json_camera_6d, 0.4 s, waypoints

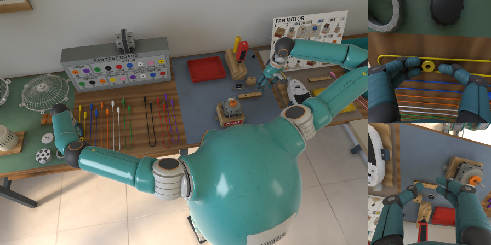R 379 -164 1111, 0 52 85, -91 35 -22, 25, tips 0 -22 145, 12 20 147, -12 20 147. L -512 86 1204, 3 56 83, -15 -82 56, 32, tips 0 25 129, 12 -24 131, -12 -24 131. Base. Camera 1068, -1 -52 -85
{"right": {"position": [0.379, -0.164, 1.111], "rotation": [0.412, 0.778, -0.474, -0.911, 0.351, -0.216], "gripper": 0.025, "thumb": [0.000, -0.022, 0.145], "index": [0.012, 0.020, 0.147], "middle": [-0.012, 0.020, 0.147]}, "left": {"position": [-0.512, 0.086, 1.204], "rotation": [-0.988, 0.144, -0.056, -0.151, -0.816, 0.559], "gripper": 0.032, "thumb": [0.000, 0.025, 0.129], "index": [0.012, -0.024, 0.131], "middle": [-0.012, -0.024, 0.131]}, "base": [0.000, 0.000, 0.000]}

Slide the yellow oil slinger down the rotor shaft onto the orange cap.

{"right": {"position": [0.379, -0.164, 1.111], "rotation": [0.412, 0.778, -0.473, -0.911, 0.351, -0.216], "gripper": 0.025, "thumb": [0.000, -0.022, 0.145], "index": [0.012, 0.020, 0.146], "middle": [-0.012, 0.020, 0.146]}, "left": {"position": [-0.511, 0.090, 1.208], "rotation": [-0.988, 0.144, -0.055, -0.150, -0.810, 0.566], "gripper": 0.019, "thumb": [0.000, 0.020, 0.130], "index": [0.012, -0.015, 0.131], "middle": [-0.012, -0.015, 0.131]}, "base": [0.000, 0.000, 0.000]}
